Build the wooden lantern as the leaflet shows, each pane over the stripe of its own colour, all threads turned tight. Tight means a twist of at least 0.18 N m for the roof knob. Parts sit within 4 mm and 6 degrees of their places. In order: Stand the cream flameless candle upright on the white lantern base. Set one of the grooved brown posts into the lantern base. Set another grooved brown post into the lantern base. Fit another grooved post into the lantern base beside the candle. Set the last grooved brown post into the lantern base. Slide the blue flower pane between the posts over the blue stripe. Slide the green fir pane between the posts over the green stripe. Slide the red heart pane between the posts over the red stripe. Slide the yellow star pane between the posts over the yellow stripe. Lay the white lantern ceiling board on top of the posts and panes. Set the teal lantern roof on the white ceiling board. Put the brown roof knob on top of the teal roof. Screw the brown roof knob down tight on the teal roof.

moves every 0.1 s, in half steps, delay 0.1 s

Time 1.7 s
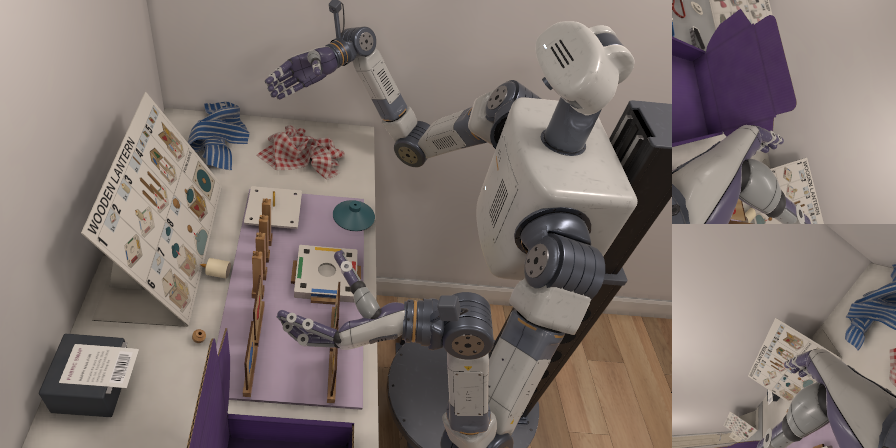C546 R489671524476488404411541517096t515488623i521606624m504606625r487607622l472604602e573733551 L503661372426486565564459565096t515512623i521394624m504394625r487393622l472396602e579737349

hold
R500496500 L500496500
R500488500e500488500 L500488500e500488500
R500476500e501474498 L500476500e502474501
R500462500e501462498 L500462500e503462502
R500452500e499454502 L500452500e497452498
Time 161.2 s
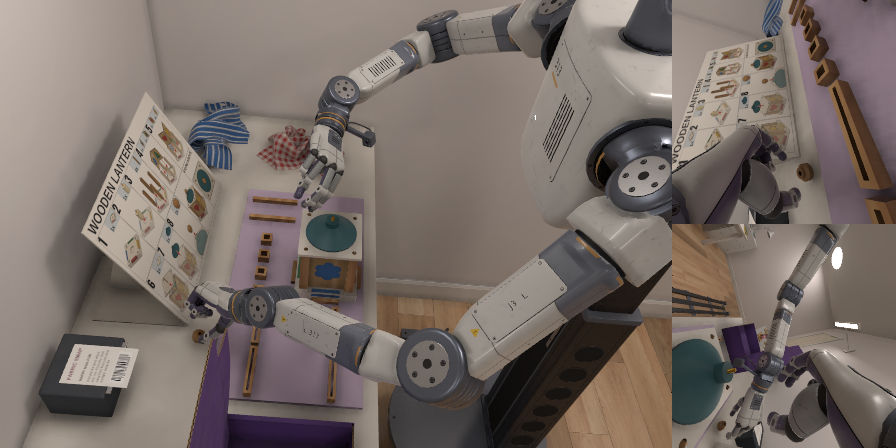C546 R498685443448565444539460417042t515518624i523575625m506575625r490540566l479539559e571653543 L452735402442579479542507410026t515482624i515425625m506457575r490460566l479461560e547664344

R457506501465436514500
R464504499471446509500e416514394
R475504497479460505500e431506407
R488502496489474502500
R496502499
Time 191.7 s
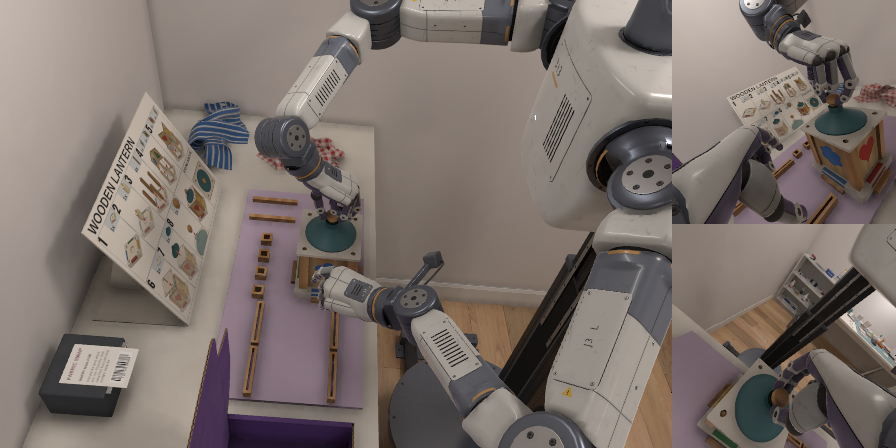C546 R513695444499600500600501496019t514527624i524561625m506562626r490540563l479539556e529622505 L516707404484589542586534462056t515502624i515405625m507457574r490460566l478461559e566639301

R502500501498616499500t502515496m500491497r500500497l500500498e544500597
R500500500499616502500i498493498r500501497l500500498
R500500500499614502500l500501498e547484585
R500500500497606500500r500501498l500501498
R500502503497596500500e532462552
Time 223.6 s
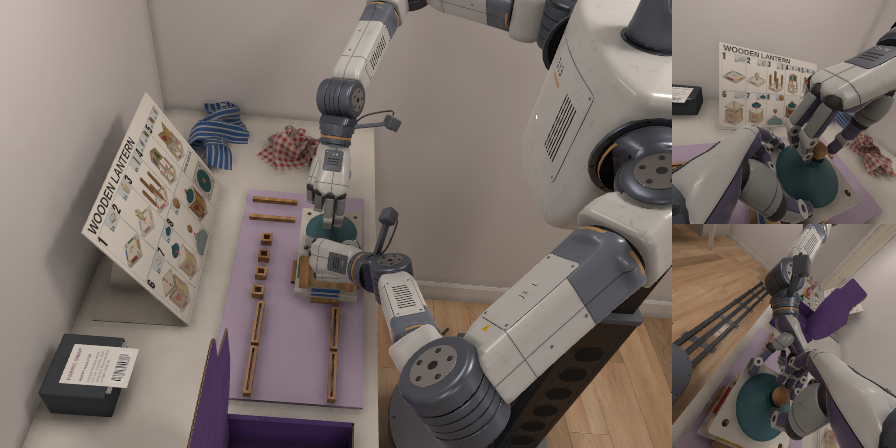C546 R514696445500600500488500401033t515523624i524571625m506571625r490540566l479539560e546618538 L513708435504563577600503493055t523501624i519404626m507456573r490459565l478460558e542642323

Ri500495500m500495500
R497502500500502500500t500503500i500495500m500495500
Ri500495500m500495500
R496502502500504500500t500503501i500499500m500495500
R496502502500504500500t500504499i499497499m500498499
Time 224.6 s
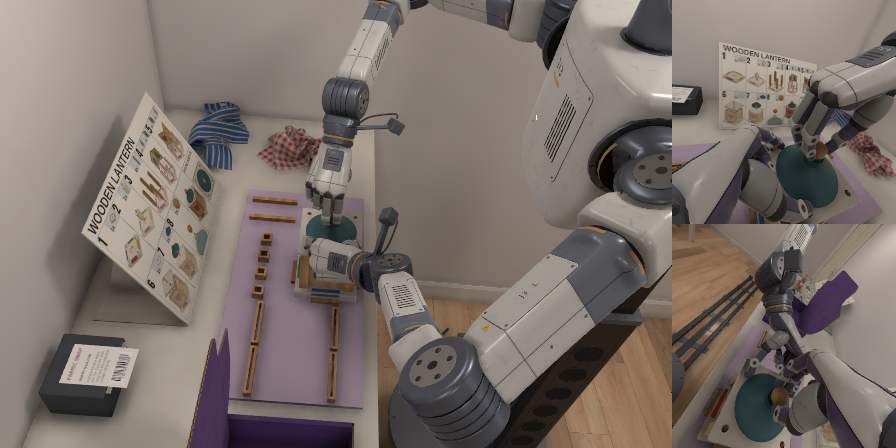C546 R513696445500600500477500403018t514530624i524562625m507563625r490540563l479539557e546617539 L513708435504563577600503493055t523501624i519404626m507456573r490459565l478460558e542642323

R496502502500532500500t505522492i497488496m499488495r500500497l500500498
R496502502500532500500t507524492m499487495r500500497l500500498
R496502502500530500500t508527490i496486495m499486494l500500498e508516506
R496502502500520500500t509530488i496485495m499484493r500501497l500501498
Rt510530488l500501498
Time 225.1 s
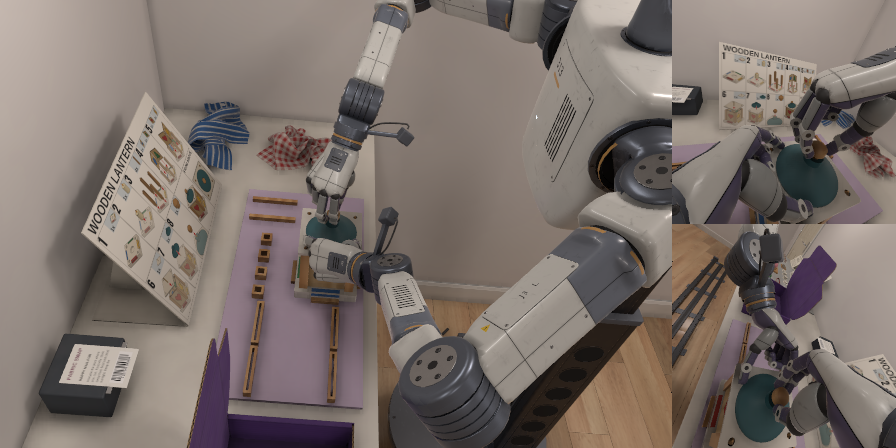C546 R514696445499600500452499412017t511530624i524561625m505562625r491540559l479540553e548620540 L513708435504563577600503492055t523500624i519404626m507456573r490459565l478460558e542642323

Ri497484494
Rt511530488r499501499l500501499
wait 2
R496502502501508498500t512530487m501486493r500502499
R494502501501514498500
R494502501500512500500
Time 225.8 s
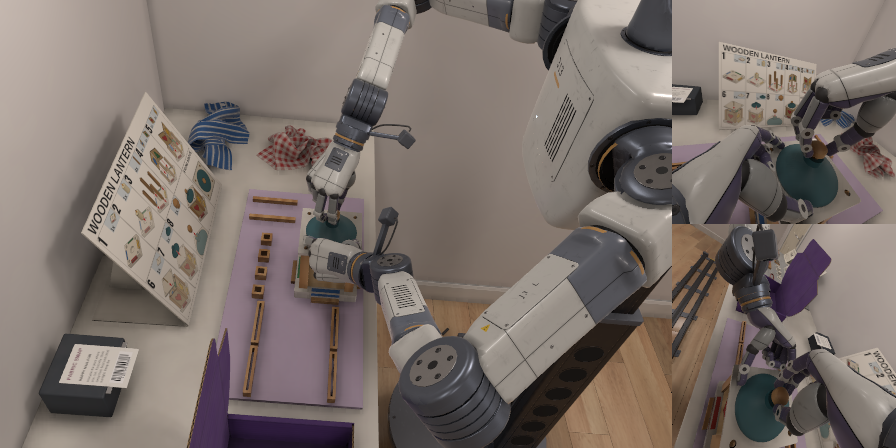C546 R513696445500600500448500415016t512530623i525561625m505561625r490542556l478542551e549620541 L513708435504563577600503492055t523500624i519404626m507456573r490459565l478460558e542642323

R496502502
Ri496482493
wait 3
Rt509523492i497486495m500490496
Rt503508498i499495499m500496499
R497500500t500499500i500501500m500501500
Rt500497500i500503500m500503500
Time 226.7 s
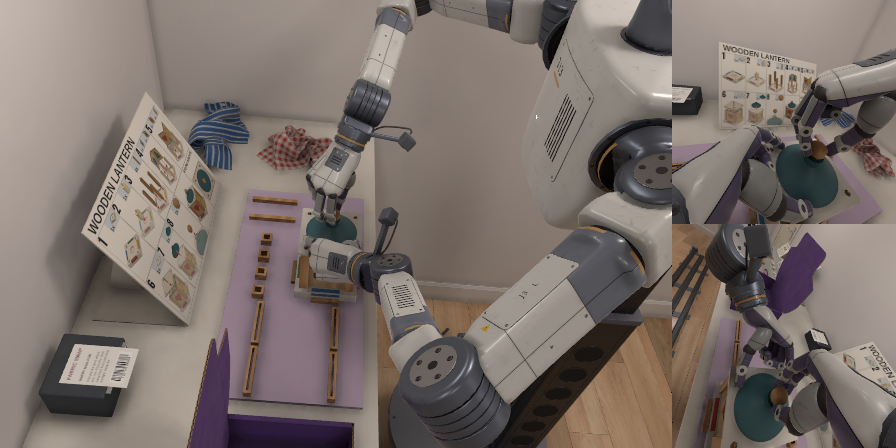C546 R513696445499600500444500417017t512530624i525562626m506561625r490543556l478542551e549622541 L513708435504563577600503492055t523501624i519404626m507456573r490459565l478460558e542642323

Rt501496500i500505500m500505500
Rt502492500i500509499m500509499r500498504l501498502
Rt502494501i499507500m500508500l500499503
R496502502t502497501i499504500m500504501r500498507l500498506
Ri499500500r500500504
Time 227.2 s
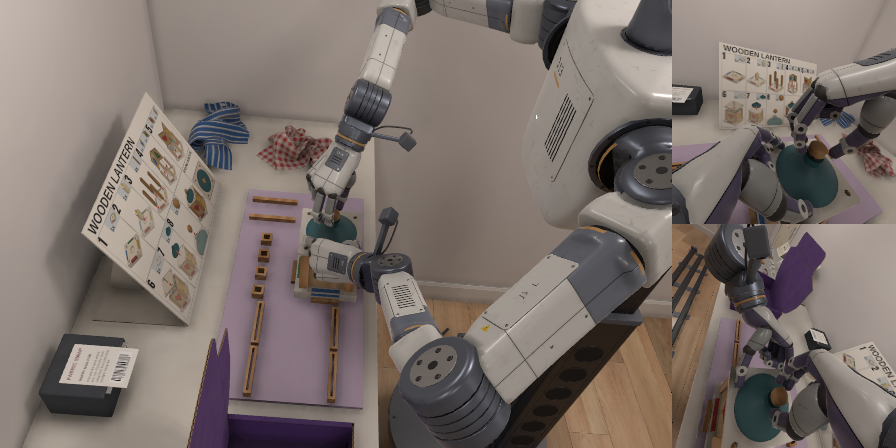C546 R513695445499600500444500417035t514522624i525572625m506571625r490541559l479540553e549622541 L513708435504563577600503493055t523501624i519404626m507456573r490459565l478460558e542642323

Rt501501500r500500502l500500503
Rr500500502l501500502
Rr500499503
Rm500500499r500500502
Rr500500502l500500501
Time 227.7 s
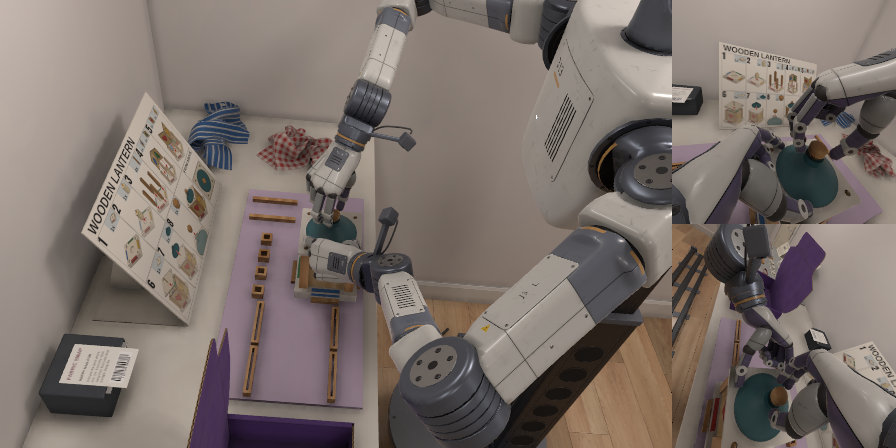C546 R513695445499600500444500417035t515522624i524572625m506572626r490540565l479539559e549622541 L513708435504563577600503493055t523501624i519404626m507456573r490459565l478460558e542642323

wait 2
R500502500500476497500e487468493
R500504500501454498500
R496502502500442500500
R496504502500442500500
R494502501500460500500e487480488
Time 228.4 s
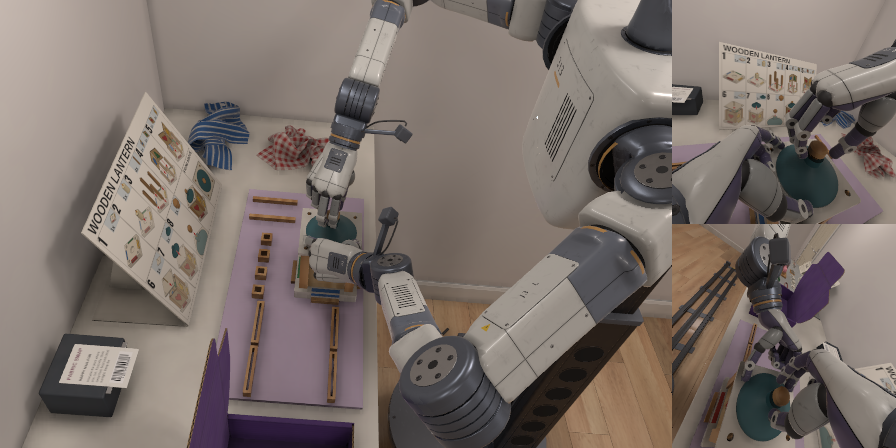C546 R514696445500600501467501406035t515522624i524572625m506572625r490540566l479539559e546614538 L513708435504563577600503493055t523501624i519404626m507456573r490459565l478460558e542642323

R497502500498482499500
hold
hold
hold
Rt500505500i500495500m500496500
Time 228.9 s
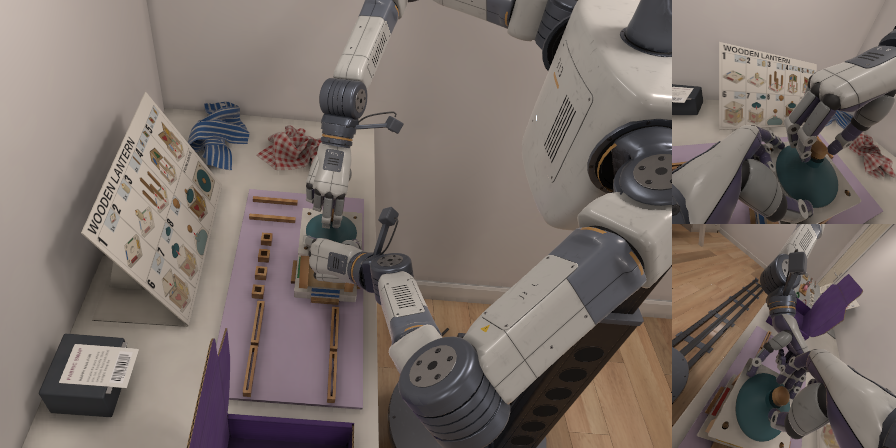C546 R514696445500600500484500401035t515522624i524572625m506572625r490540566l479539559e544612537 L513708435504563577600503493055t523501624i519404626m507456573r490459565l478460558e542642323

R496500499500502500500
Rt500505500i500495500m500496500
Rt500505500i500495500m500496500
R496502502t500505500i500495500m500496500
R496502502500502500500t500499500i500495500m500496500
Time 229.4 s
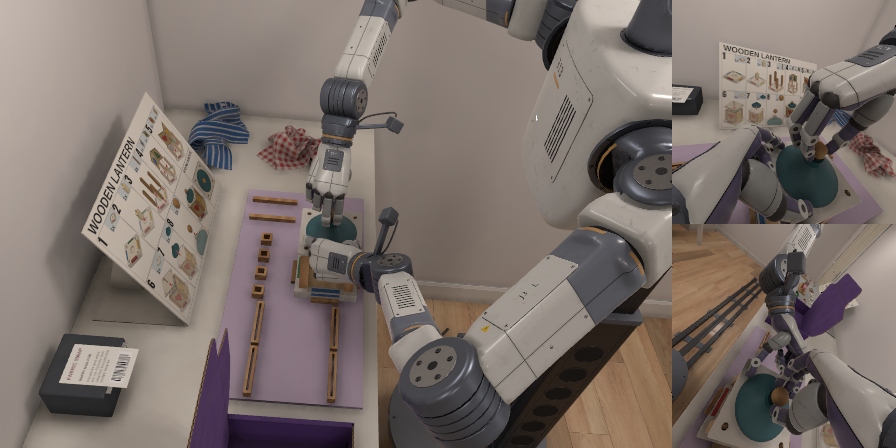C546 R514695445500600500483500401022t515528625i524565625m506566625r490540566l479539559e544612537 L513708435504563577600503493055t523501624i519404626m507456573r490459565l478460558e542642323

R496502502500504500500t500499500i500499500m500496501
R496504502500506500500t500508498i499496499m500498499
R496504502500510500500t502522494i498491497m500494497r500500497l500500498
R496502502500514500500t503532488i498485495m500489494
R496502502500522500500t504533487i497483494m500486494r500500497l501500497
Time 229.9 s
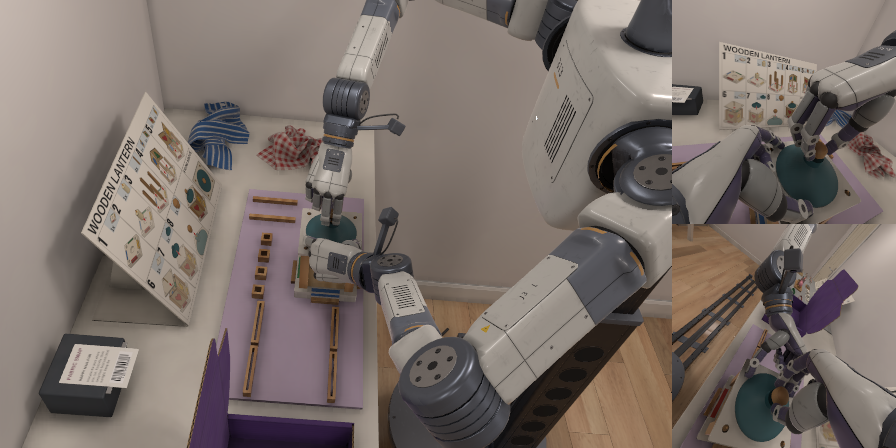C546 R513696445499600500477500403018t514530624i524563626m506564625r490540565l478539558e544612537 L513708435504563577600503493055t523500624i519404626m507456573r490459565l478460558e542642323

R497502500500530500500t504529488i497484494m500487494r500500497
R497502500500534500500t505523492i497488496m499490496r500500497l501501498
R494502501498534499500r500500497l501500498
R494502501498534499500t507525491i498487496m499488495r500500497l500500498
R494502501500534500500t508528489i497486495m500487494l500500498e510528507
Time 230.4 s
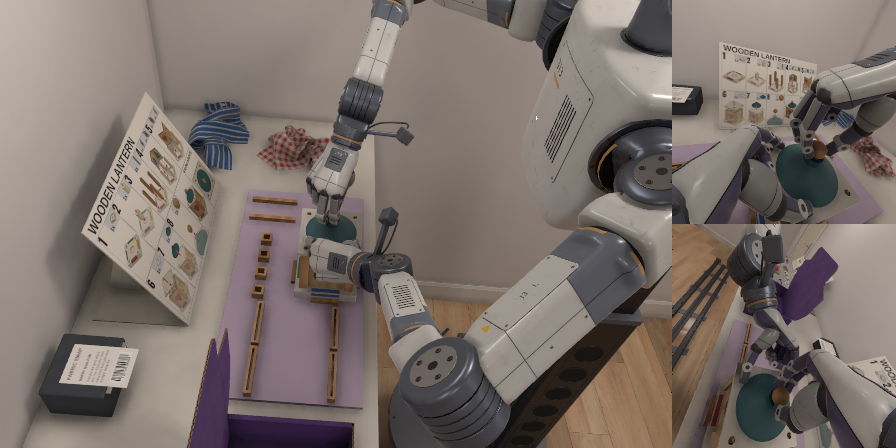C546 R514696445500600500453500412017t511531624i524562625m506564625r490540560l479540555e546614539 L513708435504563577600503493055t523500624i519404626m507456573r490459565l478460558e542642323

R494502501500524500500t510531487i497485494m500485493r500501497l500500498
Rt512532486i496484494l500501498
hold
Rt513532486m499484493r499501499l500501499
hold
R493500503500504500500
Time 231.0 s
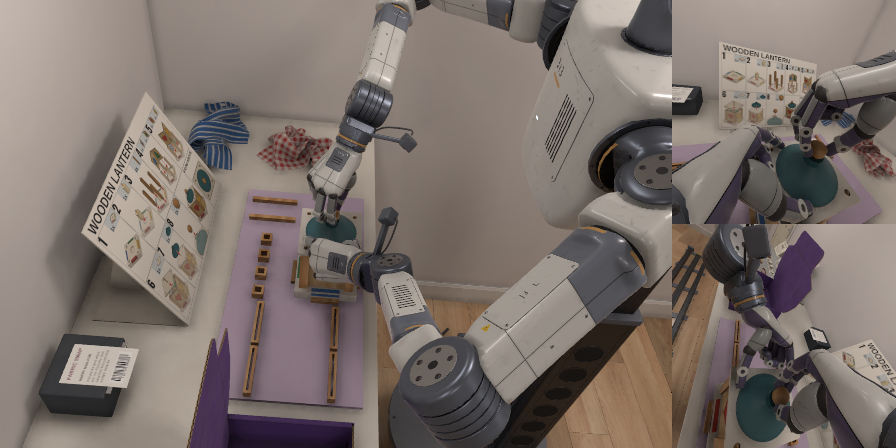C546 R514696445500600500442499418016t510531624i524562625m506564625r490542557l478541552e548618540 L513708435504563577600503492055t523500624i519403626m507456573r490459565l478460558e542642323

R493500503500514500500t514532486r500502499l500501499
R493502503500516500500
Ri497482493m499487494
hold
hold
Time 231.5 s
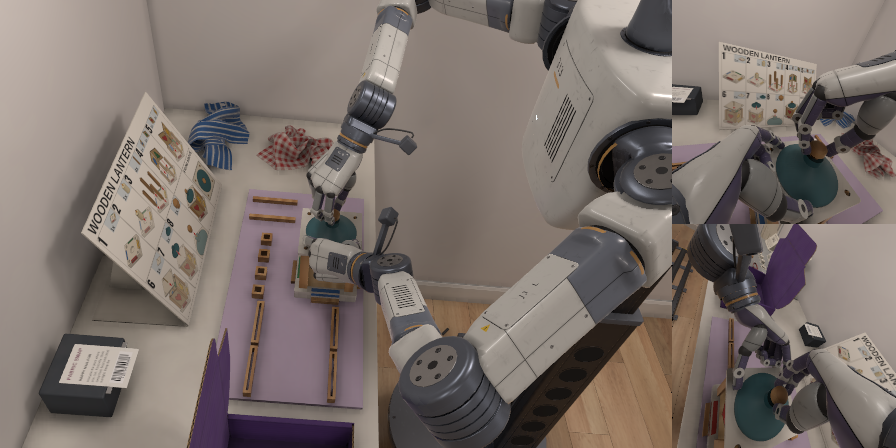C546 R513696445499600500436499423015t512531624i525563626m505561624r490543556l478542551e548620540 L513708435504563577600503492055t523500624i519404626m507456573r490459565l478460558e542642323

Rt513532486i495480492m501490495
R497500500501504498500
R498500499501510498500
R498502499500516500500
hold
R500500497500506500500
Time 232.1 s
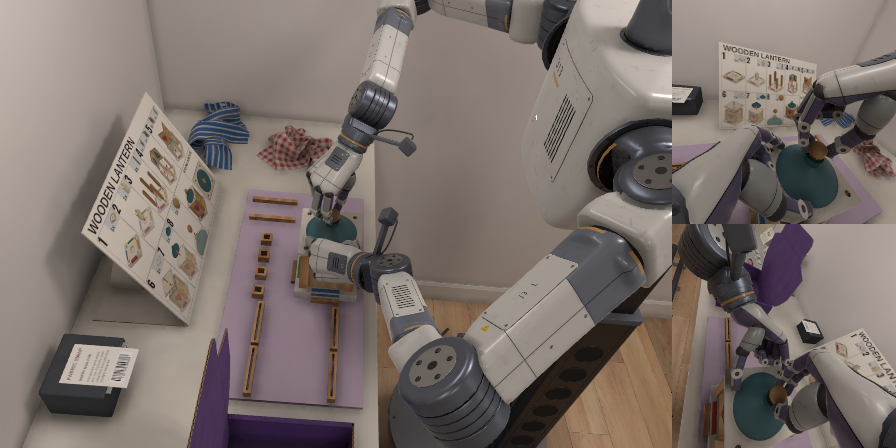C546 R513696446500600500432500426016t513531624i523564626m506560623r490543556l478542551e548621540 L513708435504563577600503492056t523501624i519404626m507456573r490459565l478460558e542642323

hold
R500502497
hold
R497502500
Rt513533486m499492497
hold
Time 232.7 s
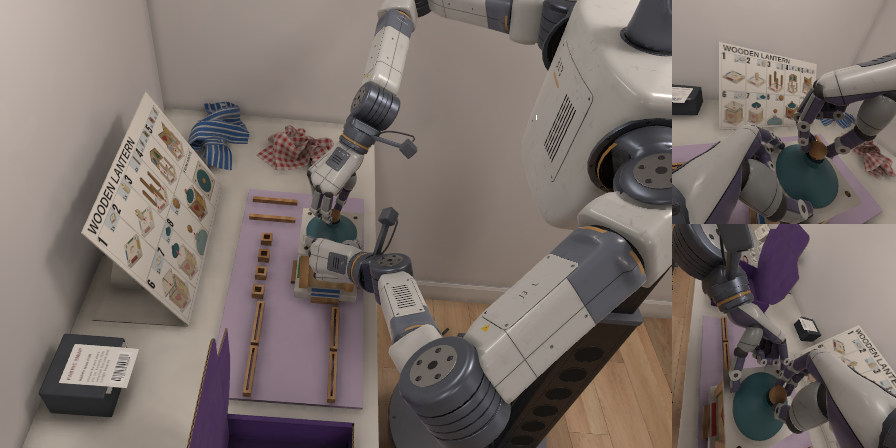C546 R513696446499600500431500428015t513531624i523564626m506559623r490543556l478542551e549622540 L513708435504563577600503492056t523501624i519404626m507456573r490459565l478460558e542642323

Rt512533485i497478491m500496498
Rt510529488i498480492m500498499
R501500496t505514496i499490497m500499500
R502500494t500499500i501500500m500501500
Rt500497500i499502500m500503500
Rt500496500i499504500m500505500
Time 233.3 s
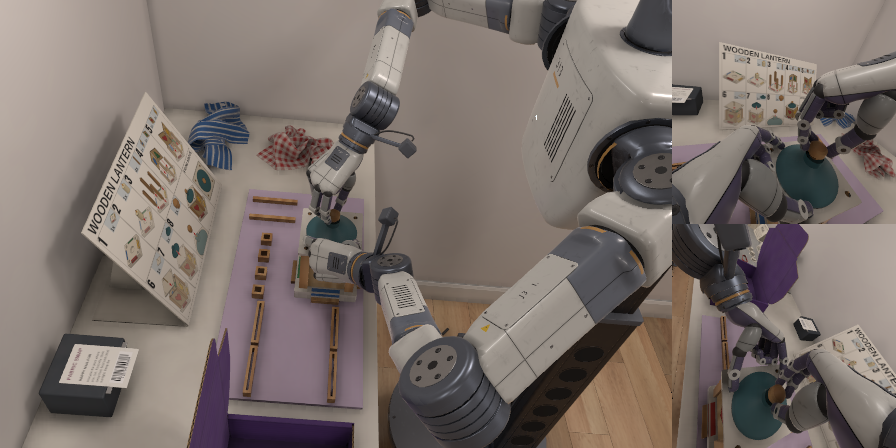C546 R513696446499600500430500428017t514529625i524566626m505557622r490543556l478542551e549622540 L513708435504563577600503493056t523501624i519404626m507456573r490459565l478460558e542642323

R502502497t501491499i499509499m500512501r500499502l500499501
R501502498t501491499i500505499m501514502r500498506l501498505
Rt501495500i501502500m501511502r500499504l500498504
Rt500500501m501504501r500497504l501498504
Rm500499501r500498504l501498503
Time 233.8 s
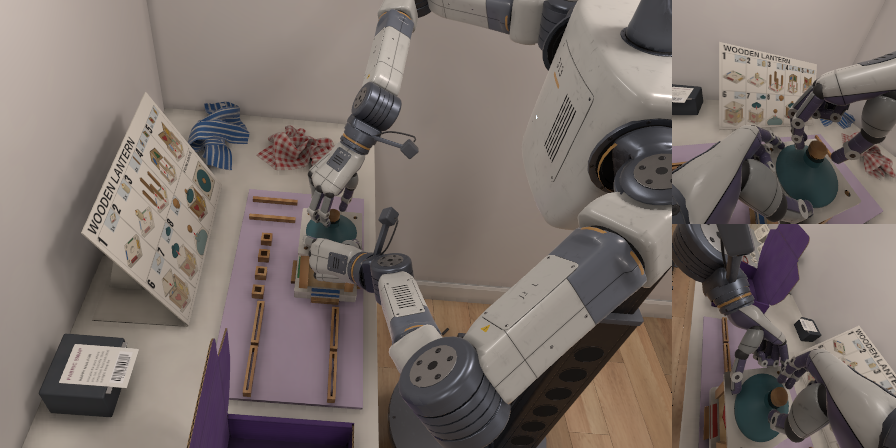C546 R513695445499600500430500428038t515520624i523573625m506573625r490542560l478540555e548622540 L513708435504563577600503493056t523501624i519404626m507456573r490459565l478460558e542642323

Rl501499503
Rt500501500
Rr500500502
Rl500501501
hold
Rr500501501l500500501
Rl500500501
hold
R497500500498492499500i500499500
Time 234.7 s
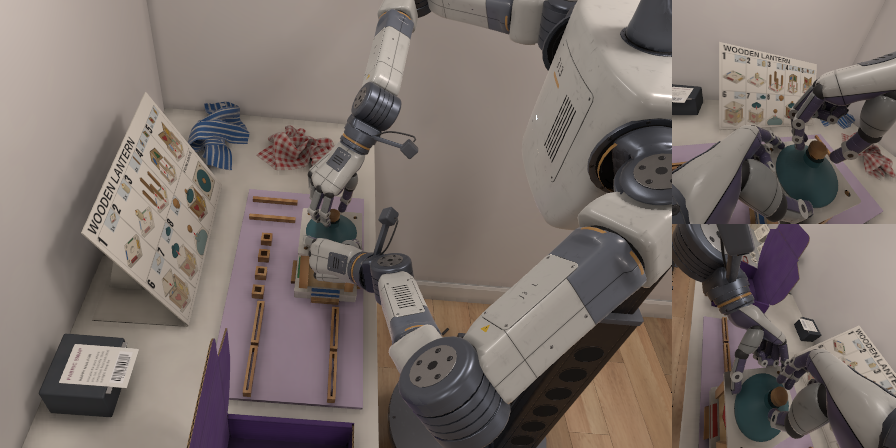C546 R513695445499600500430500428035t515522625i523572626m506571625r490540566l479539559e548622540 L513708435504563577600503493056t523501624i519404626m507456573r490459565l478460558e542642323

R499502502500470497500
R499504502501448498500
R498504499500438500500e469420475
R496502499500440500500
R493500503500446500500e477456477
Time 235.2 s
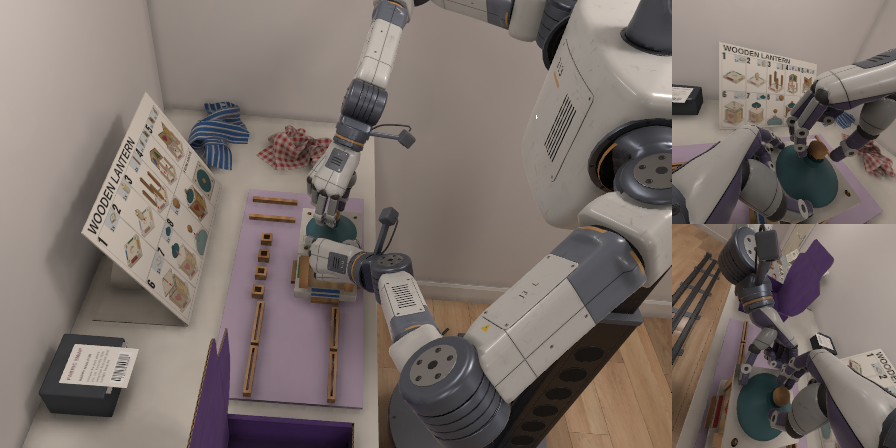C546 R514696445500600500455500411035t515522625i523571626m506571625r490540566l479539560e545613538 L513708435504563577600503493056t523501624i519404626m507456573r490459565l478460558e542642323

R495502504500450500500e496512495
R498502503498450499500e509552509
R499502502498452499500e510562507
R500502500498466499500
hold
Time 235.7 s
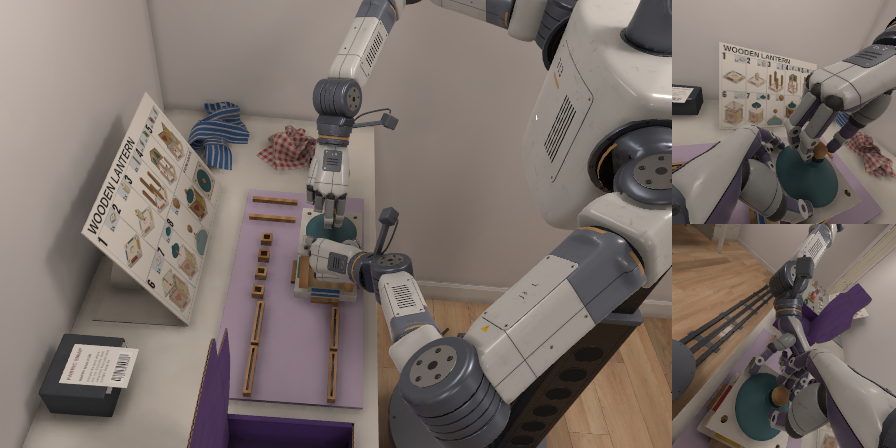C546 R514696445500600500498500400035t515522625i523571626m506571625r490540566l479539560e544615536 L513708435504563577600503493055t523501624i519404626m507456573r490459565l478460558e542642323

hold
hold
hold
R496500502t500506500i500494500m500495500
R496498499500502500500
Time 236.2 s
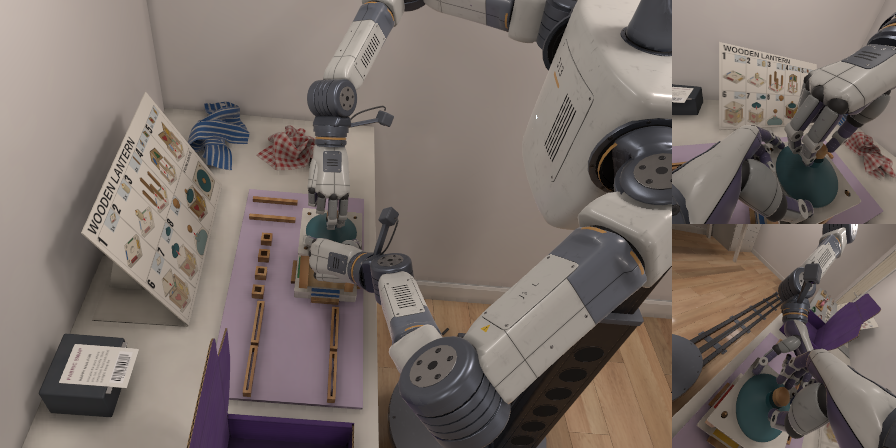C546 R514696445500600500505500400035t515522625i523571626m506571625r490540566l479539560e544617536 L513708435504563577600503493055t523501624i519404626m507456573r490459565l478460558e542642323

Rt500506500i500494500m501495500
Rt500506500i500494500m501495500
R496502502500502500500t500501500i500494500m500495500
Ri500498500m500494500
R496504502500502500500t501514496i499493498m499495498r500500499l500500499
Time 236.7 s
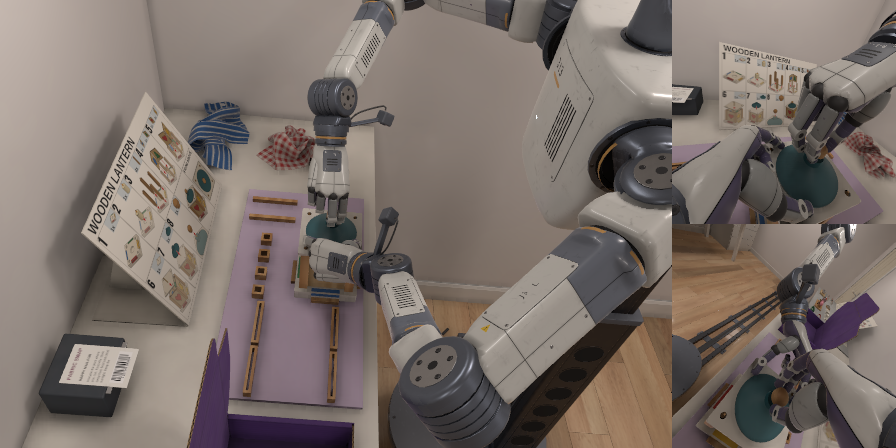C546 R514695445500600500503500400021t515527625i524563626m507564626r490540566l479539560e544616536 L513708435504563577600503493055t523501624i519404626m507456573r490459565l478460558e542642323

R496504502501502498500t502527491i498488495m499490495r500500497l501500497
R498502503501504498500t504535485i497483493m499486492
R496502502500504500500r500500497l501501497
Rt503533486m500485493r500500497
R496500499498504499500r500500497l500500498
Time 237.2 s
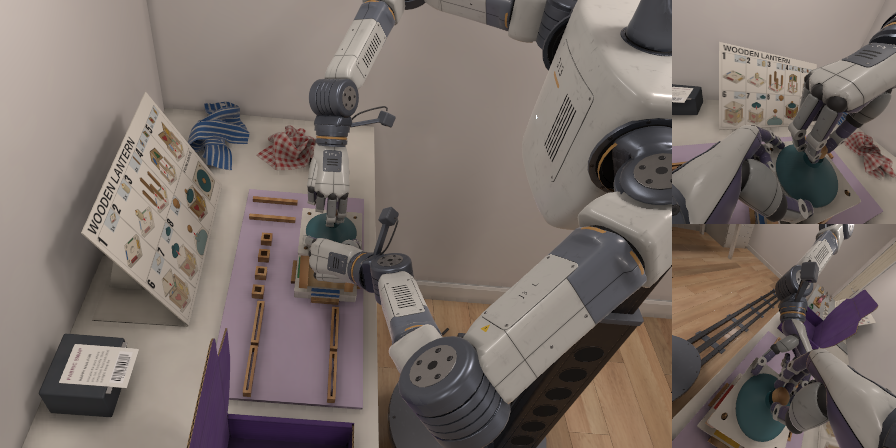C546 R514696445500600500501500400017t515530624i524562625m506563625r490540563l479539557e544616536 L513708435504563577600503493055t523500624i519404626m507456573r490459565l478460558e542642323

Rr500500497l500500498
R497502500500502500500
Rr500501497l500501498
hold
hold
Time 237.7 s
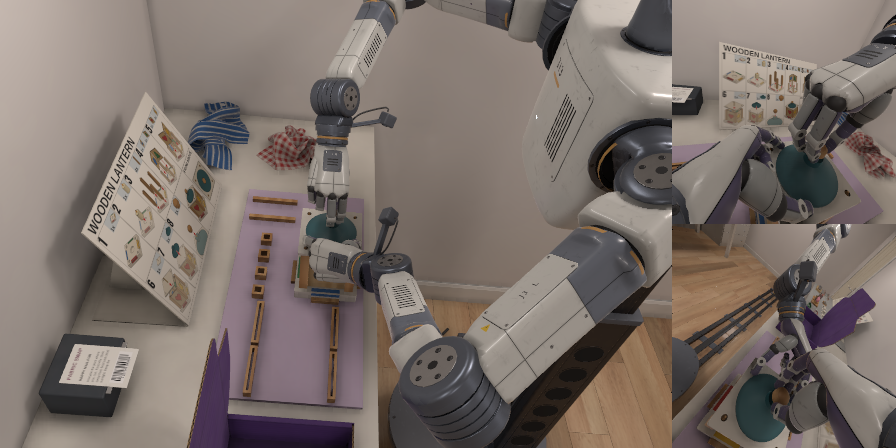C546 R514696445500600500499500400017t515530624i524562625m507563625r490541559l479540553e544616536 L513708435504563577600503493055t523500624i519404626m507456573r490459565l478460558e542642323

Rl502498501
hold
hold
Rr499500499
Rl500499501
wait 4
R496500499500512500500
R496500499500522500500
R496502502498528499500
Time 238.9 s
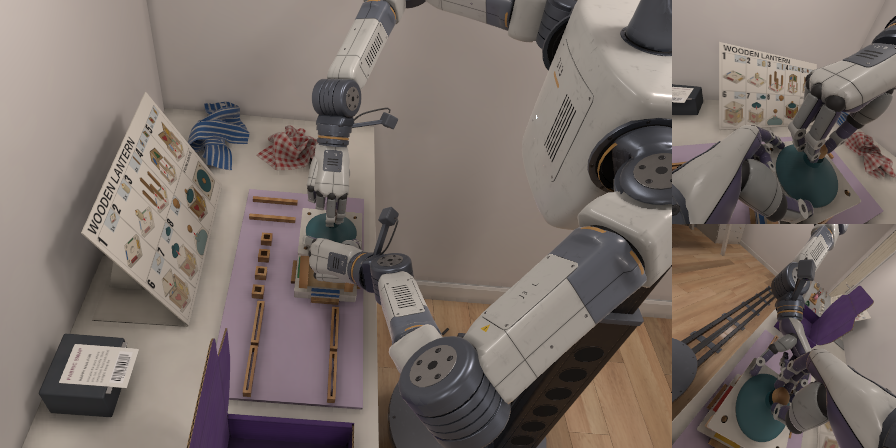C546 R514695445500600500494500400017t514530624i524561625m507563625r490541558l479538554e544615536 L513708435504563577600503493055t523500624i519404626m507456573r490459565l478460558e542642323

R494502501500528500500
R494502501500520500500
hold
hold
hold
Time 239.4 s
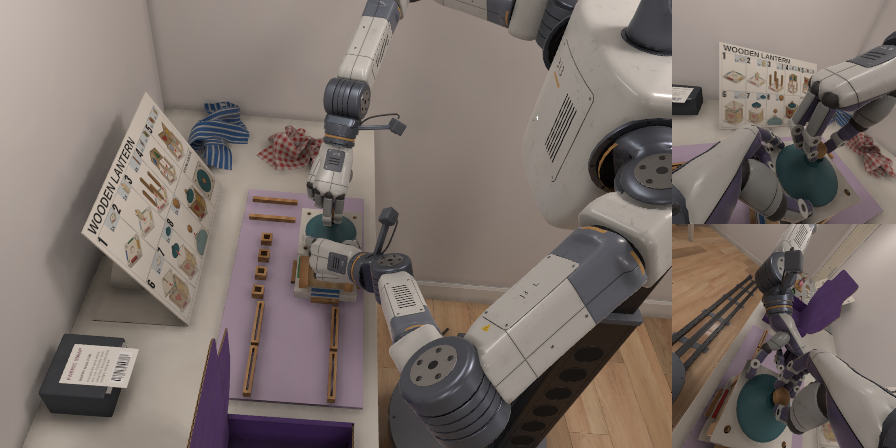C546 R514696445500600500479500402017t511531624i524561625m507564625r490541558l479538554e545613537 L513708435504563577600503493055t523500624i519403626m507456573r490459565l478460558e542642323

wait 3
R494502501500512500500
R494502501500522500500
R494500501500518500500
hold
hold
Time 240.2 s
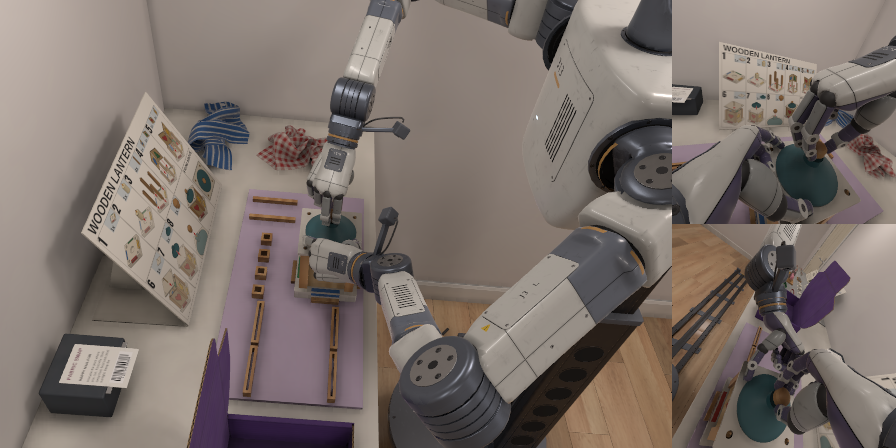C546 R514696445500600500469500405017t509531624i524560625m507565625r490541558l479538554e545612538 L513708435504563577600503493055t524500624i519403626m507456573r490459565l478460558e542642323

hold
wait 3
R494502501500516500500
R494502501500528500500e507512507
R494500501500524500500
hold
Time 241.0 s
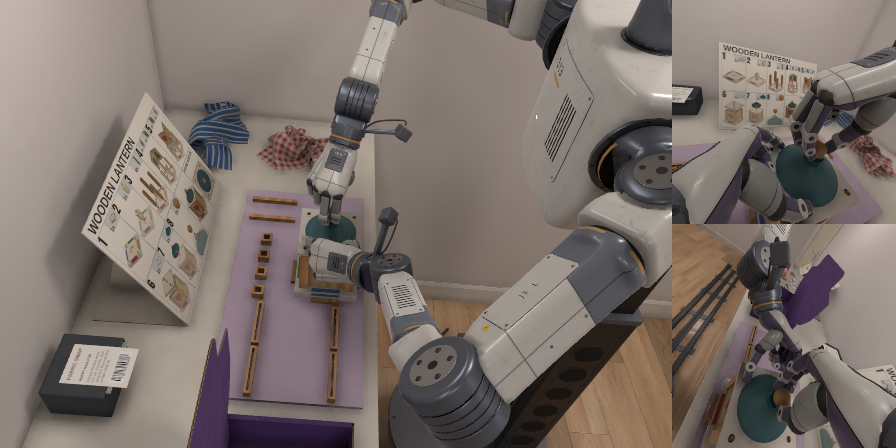C546 R514696445500600500460500408016t507531624i524560625m507565625r490541558l479538554e546614539 L513708435504563577600503493055t524500624i519403626m507456573r490459565l478460558e542642323

hold
hold
R494502501500514500500
R496500499500526500500
R494500501500522500500
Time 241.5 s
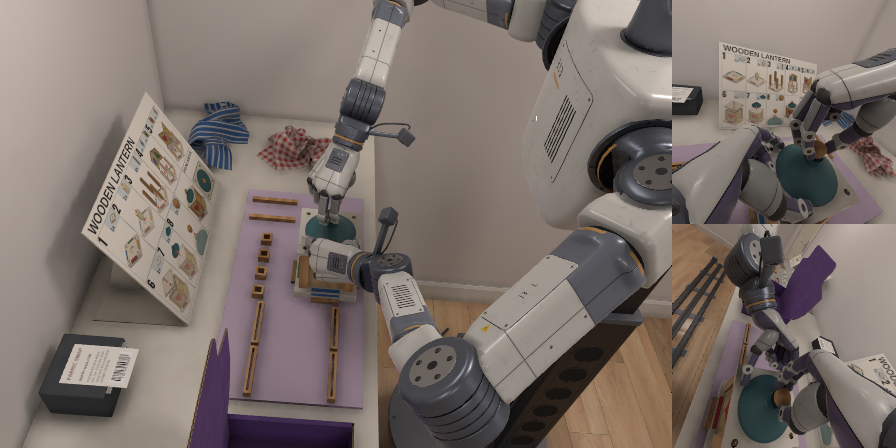C546 R514696444500600499451499413015t505531623i524559625m507565625r490541558l479538554e546615539 L513708435504563577600503493055t524500624i519403626m507456573r490459565l478460558e542642323

hold
hold
R494500501
hold
R494500501503510500500
R496500499503522500500
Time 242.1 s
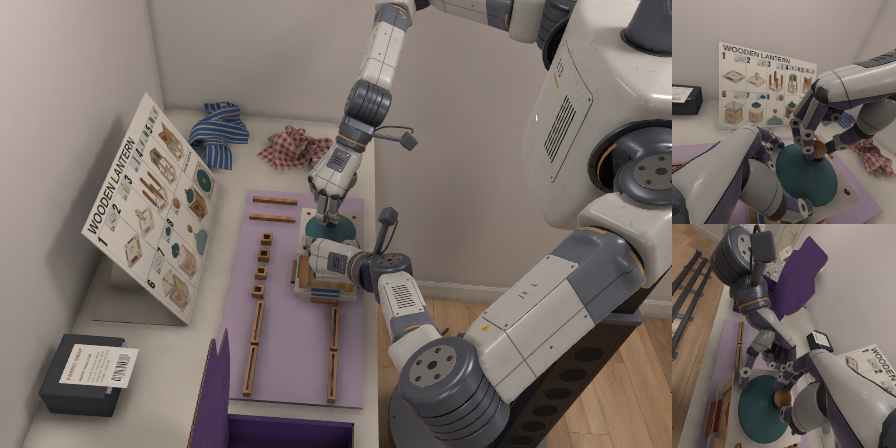C546 R514696444500600499445499416015t504532623i524558624m508565625r490541558l479538554e548618540 L513708435504563577600503492055t524500624i519403626m507456573r490459565l478460558e542642323

R496500499500524500500
hold
R494500501500506500500
R494500501
hold
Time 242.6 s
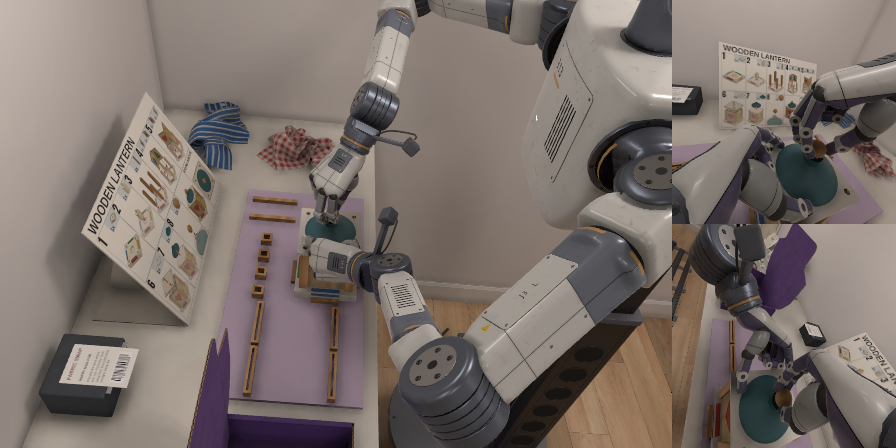C546 R514696444500600499435499424014t503532623i523557624m508565626r490541558l479538554e548622540 L513708435504563577600503493055t524499624i519403626m507456573r490459565l478460558e542642323

R494500501500502500500
R496500499500512500500
R496500499500522500500
R496500499500518500500
hold
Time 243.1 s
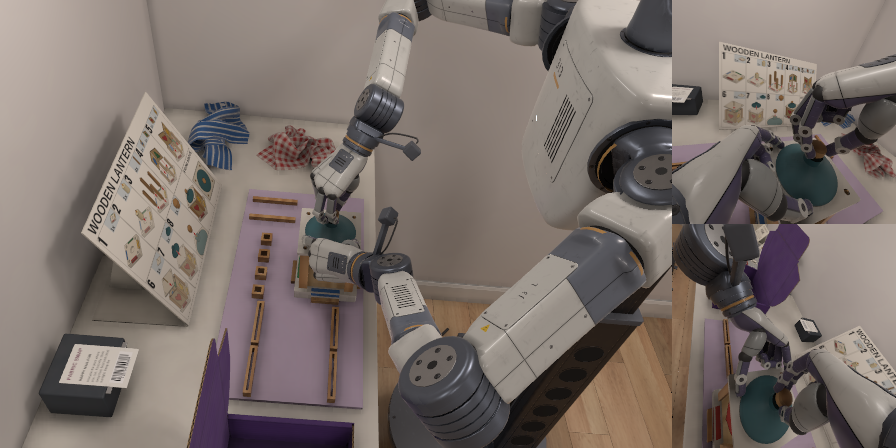C546 R515696444500600499429499430014t502532623i523556624m508566626r490541558l479538554e549624540 L513708435504563577600503492055t524499624i519403626m507456573r490459565l478460558e542642323

hold
Rt520530488
hold
hold
Rt512528488i498492496m498483493
Rt506517491i499494497m499486493
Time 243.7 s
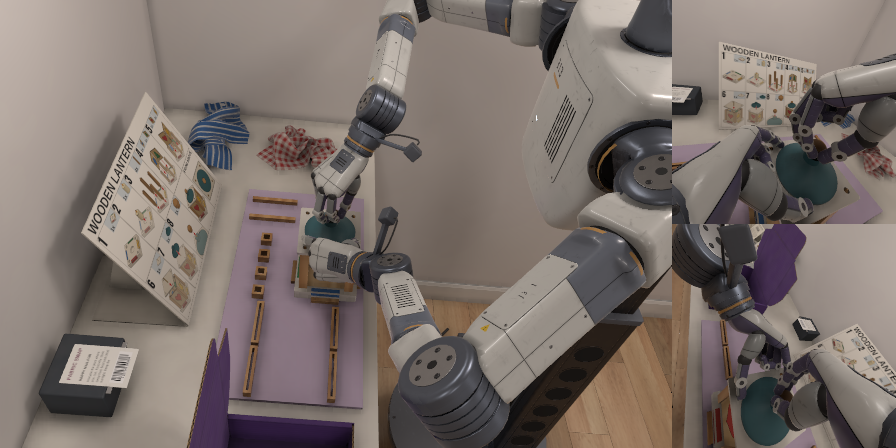C546 R515695443499600499428499431000t523545620i522551622m507562625r490541558l479538554e549625540 L513708435504563577600503492055t524499624i519402626m507456573r490459565l478460558e542642324

Rt502514492l500500501
Rt499514493
hold
Rt498513493
Rl501500500
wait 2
R499502502t491472506i501514501m500514502r500499509l500501503
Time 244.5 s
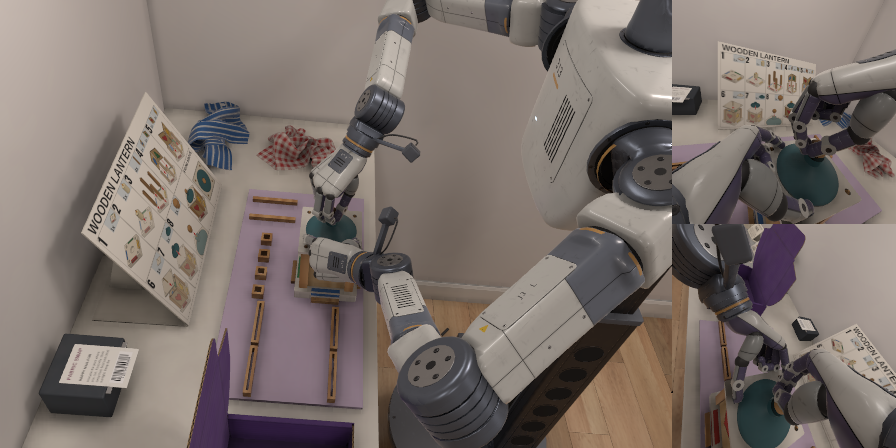C546 R514695443499600499427499431000t525550618i522557624m508559623r490541557l479538554e549625539 L513708435504563577600503492055t524500624i520403626m507456573r490459565l478460558e542642324

R497502500t491471506i501515502m500518502
R497500500t491472506i501514502m497518502
Rt490477503m498505501l501500502
R496502502501500498500t494490501i500501500m499498500
R498502503t499499501
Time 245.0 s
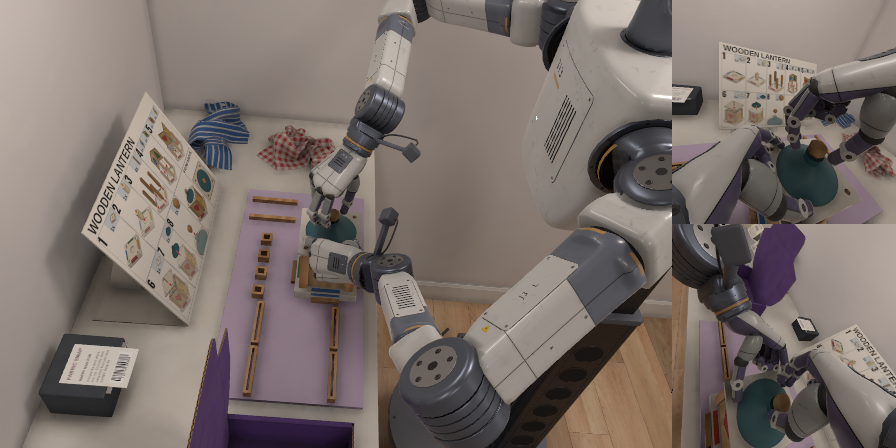C546 R514695443499600499427499431041t514518624i523573626m506576626r490540566l479538558e548625539 L513708435504563577600503492055t524500624i519403626m507456573r490459565l478460558e542642323

R497504505t501504500l500501501
R495504507t502505500m500499500
hold
R498502503
hold
